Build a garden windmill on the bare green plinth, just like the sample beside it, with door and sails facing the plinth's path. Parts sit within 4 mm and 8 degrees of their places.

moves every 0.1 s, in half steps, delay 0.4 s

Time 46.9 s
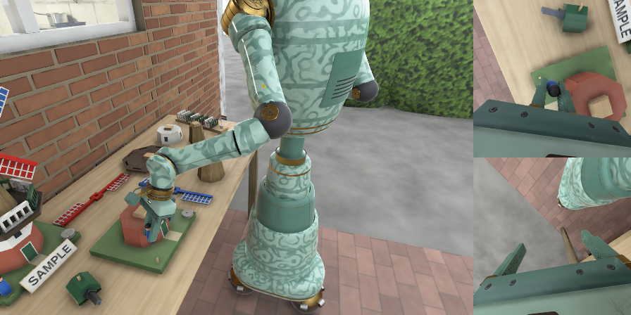C531 R592631569500600500426500433110e622576503 L439643381472593476434500575021e521562398

hold
hold
hold
hold
L501500498
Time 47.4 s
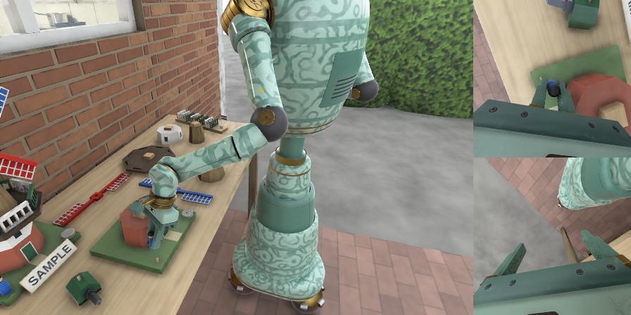C531 R592631569500600500426500433110e622576503 L440648380473593475432500573021e519565401

L502500494
L503502491
L504502489
L506502489
L506502489497500501500
L503502491
L505502491
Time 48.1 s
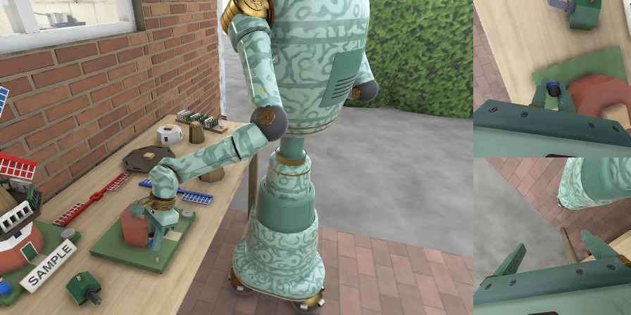C531 R592631569500600500426500433110e622576503 L440649379473593475432500573021e519565401

L505502491
L503504491
L503504491
L504506493
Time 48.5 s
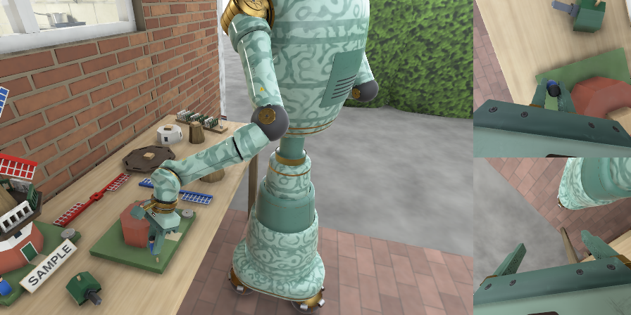C531 R592631569500600500426500433110e622576503 L441649377472592474432500573021e519565401

L503508497
L500510500
L500512500
L500512500
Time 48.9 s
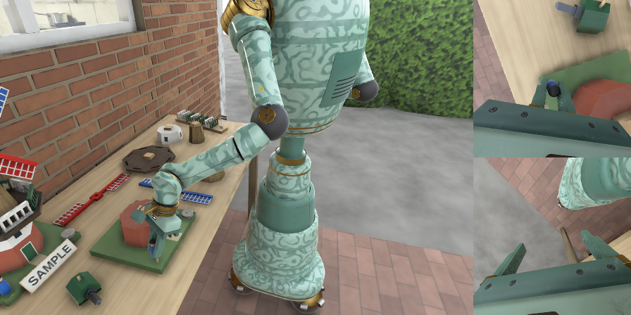C531 R592631569500600500426500433110e622576503 L442650375472593474432500573021e519564400

L500510500
L500510500
L500512500
L500512500
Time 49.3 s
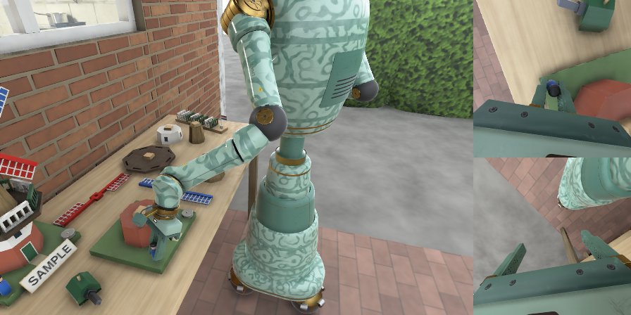C531 R592631569500600500426500433110e622576503 L442653374472593474432500573021e518565400

L500510500
L500510500
L500508500
L500500500
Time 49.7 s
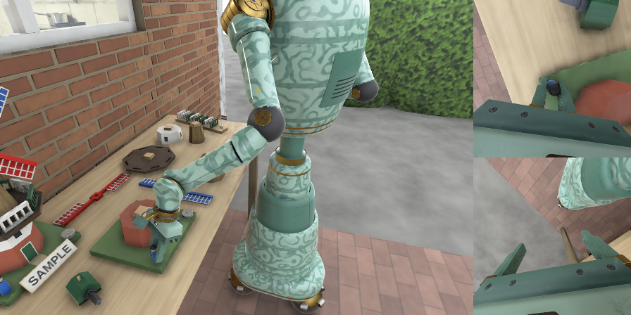C531 R592631569500600500426500433110e622576503 L442655374472592474432500573021e517566401

hold
hold
hold
hold
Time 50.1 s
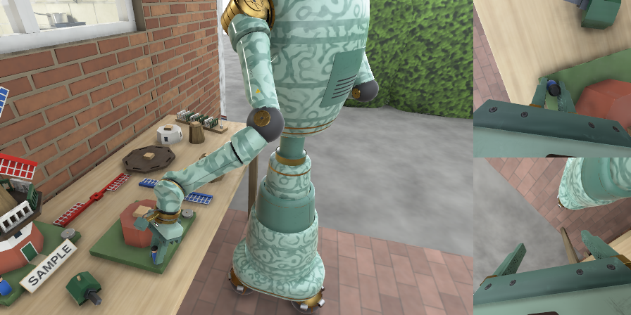C531 R592631569500600500426500433110e622576503 L442656374472592474432500573021e517566402

hold
L500500500500500500520
hold
hold
hold
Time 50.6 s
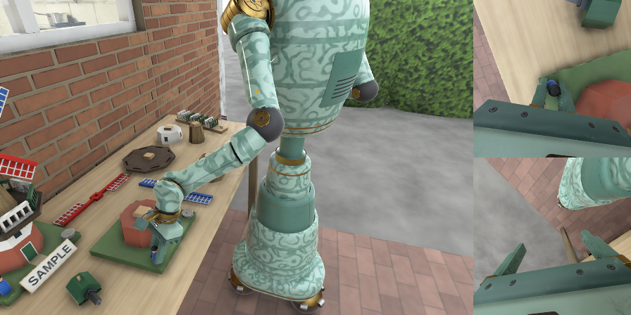C531 R592631569500600500426500433110e622576503 L442656374472592474432500573021e517566401

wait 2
L500482500
L500464500
L500454500
L500446500
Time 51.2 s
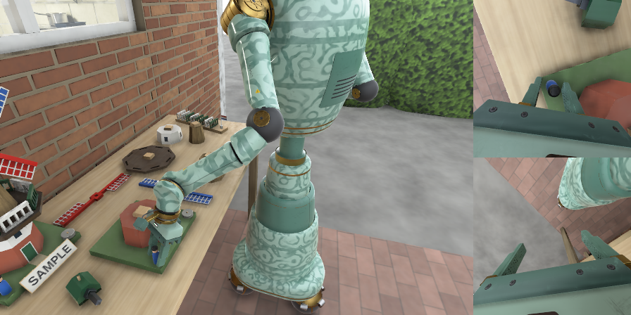C531 R592631569500600500426500433110e622576503 L442656374472592474432500573041e517566401

L494434504501500498500e516474482
L488428517e512476483
L469436542503502497500e491488489
L450452568503504497505e468504495
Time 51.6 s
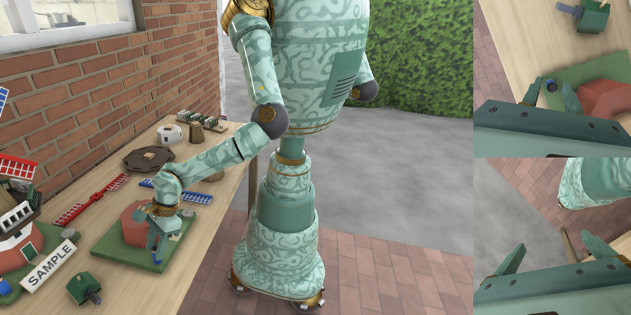C531 R592631569500600500426500433110e622576503 L442648374472592474432501573041e519563399

L438470583503504497500e449518502
L435482588504504495510e438526509
L437488588504504495500e431528517
L437490588503504497508e427526522
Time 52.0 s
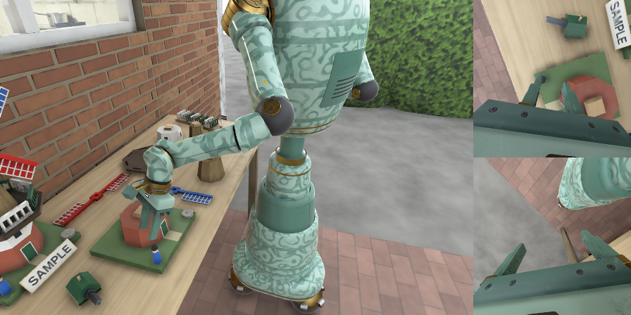C531 R592631569500600500426500433110e622576502 L438634381473593475433501574041e521558396

L436494590503504497500e423526527
L434498590506504496507e421526533
L437500588e421524539
L437502588503504497505e421522545
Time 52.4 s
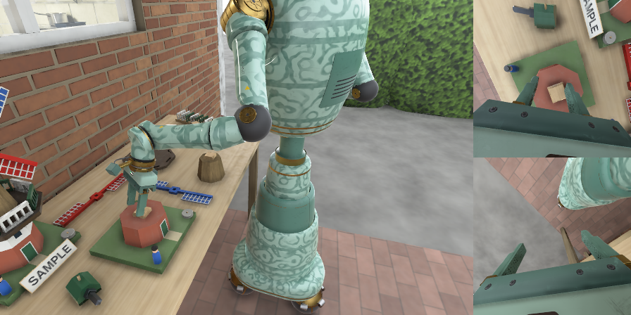C531 R592631569500600500426500433110e622576503 L424631400476594478435501576061e509563398

L437510586503504497500e423520552
L443518582505504497500e431516555
L459524560
L478526535503502499500
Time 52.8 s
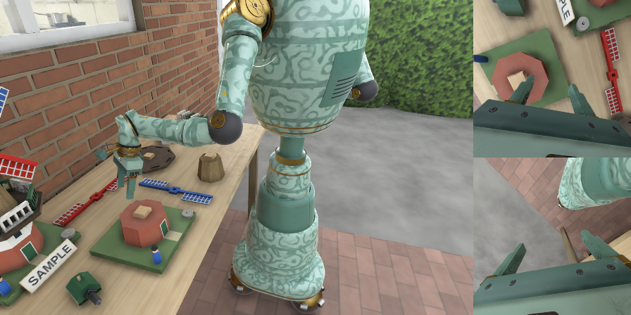C531 R592631569500600500426500433110e622576503 L410631419478596481436501577073e492569405

L490518516
hold
hold
hold
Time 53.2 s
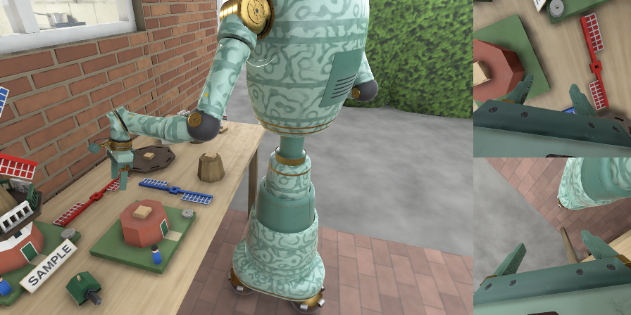C531 R592631569500600500426500433110e622576502 L399635434479596483438500579073e477572416

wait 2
B501499494
B502498484
B503497473
B504495462
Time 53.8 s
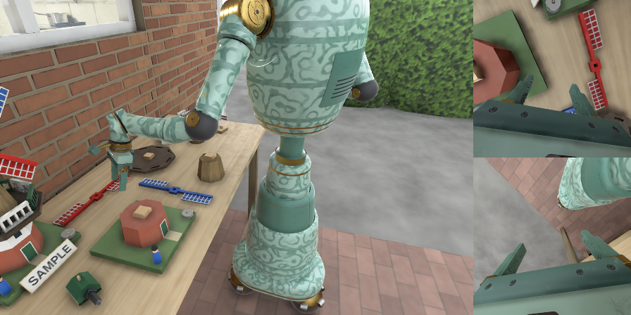C531 R592631569500600500426500433110e622576502 L398637435479597484438500579073e476573418

B505494452
B506493444
B507491436
B508491430
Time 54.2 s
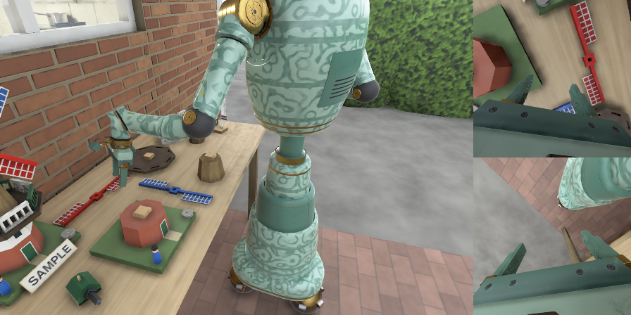C531 R596631568500600500423500437110e623576501 L396637444479597485442500582073e473573422

B508490425
B508490422
B509490422
B509490422
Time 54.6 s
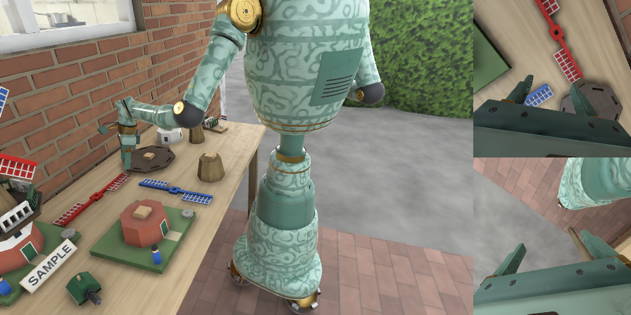C531 R609631564500600500413500450110e624576493 L391637474477597489456500590073e463573441

B508490425
B507490429
B507491436
B507493443
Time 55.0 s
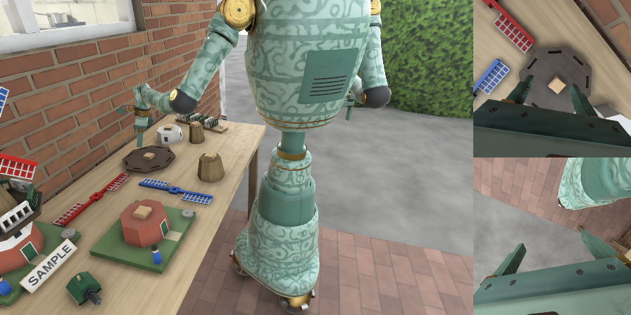C531 R626631556500600500404500472110e624576483 L393637518475597494478500598073e455573469

B505494452
B504495462
B503496472
B502498483
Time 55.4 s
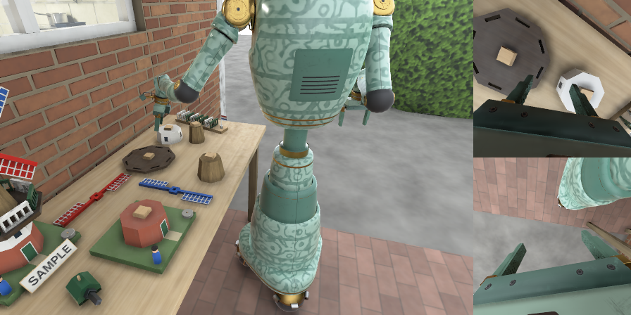C531 R639631544500600500400500493110e622576473 L404637557474597500500500600073e454573496

hold
hold
hold
hold
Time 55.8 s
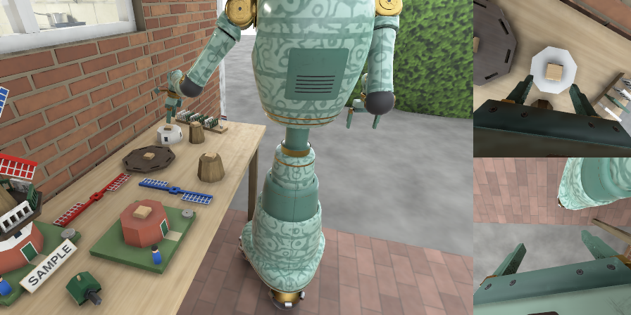C531 R646631537500600500400500505110e620576468 L414637578474597503512500599073e456573511

hold
hold
hold
hold
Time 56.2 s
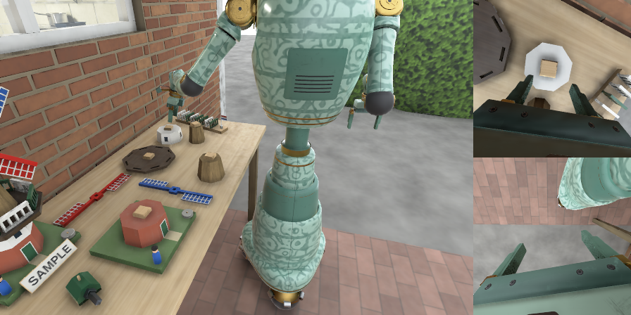C531 R646631536500600500400500506110e620576468 L415637580474597503513500599073e457573513

hold
hold
L487510496500498500500
L475522492500496500500
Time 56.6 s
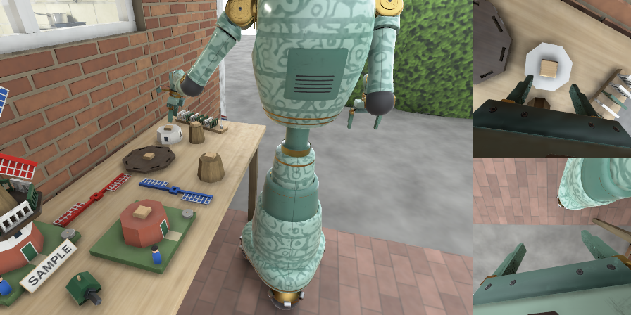C531 R646631536500600500400500506110e620576468 L415637580474597503513500599073e457573512

L472538490500494500500
L473550491500494500500
L482546496499496502500
L492536499
L498518499
